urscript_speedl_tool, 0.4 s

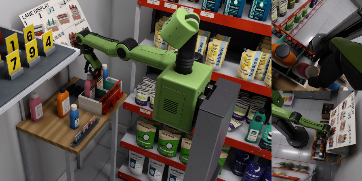R -181 1032 1586, -32 94 9, 86 32 -39, 41, tips 15 18 125, 24 75 125, 6 75 125, -10 40 66. Base. Camera 2125, 4 58 81, 100 -7 0

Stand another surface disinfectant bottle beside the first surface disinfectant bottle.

speedl(in_tool([-0.002, -0.012, -0.056, -0.05, -0.01, 0.01]), a=5)
rq_move(145)
set_thumb([0.000, 0.000, 0.000])
set_index([0.000, 0.000, 0.000])
set_middle([0.000, 0.000, 0.000])
set_ring([0.000, 0.000, 0.000])
set_base([0.000, 0.000, 0.000])
